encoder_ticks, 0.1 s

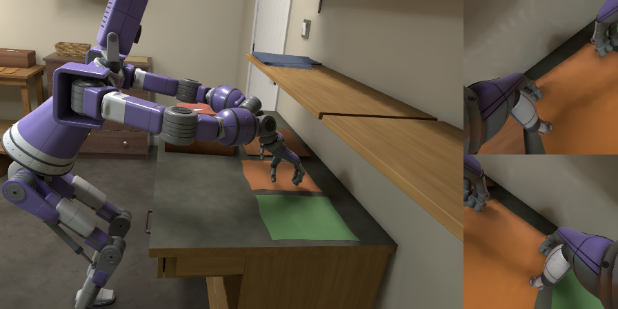R joints 119 34 -90 64 66 -53 38, 729 -209 30, 1 0 -100, 100 1 1, 58, tips 15 11 124, 21 83 125, 4 84 126, -13 84 122. L joints 114 2 -80 48 47 -65 51, 727 -21 31, 1 0 -100, -100 -1 -1, 57, tips 15 -11 124, 21 -83 125, 4 -83 126, -13 -83 122. Torso joints 311. Base. Camera 355 -1345 585, 15 91 -38, 99 -12 9
3397,2435,1020,2773,2794,1444,2476,58,15,11,124,21,83,125,4,84,126,-13,84,122,3345,2072,1143,2593,2585,1308,2632,57,15,-11,124,21,-83,125,4,-83,126,-13,-83,122,311,0,0,2048

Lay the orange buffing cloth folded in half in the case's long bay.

3388,2431,1019,2768,2785,1453,2480,58,15,11,124,21,83,126,4,84,126,-13,83,122,3337,2071,1141,2586,2577,1320,2634,58,15,-11,124,21,-83,125,4,-83,126,-13,-83,122,312,0,0,2048
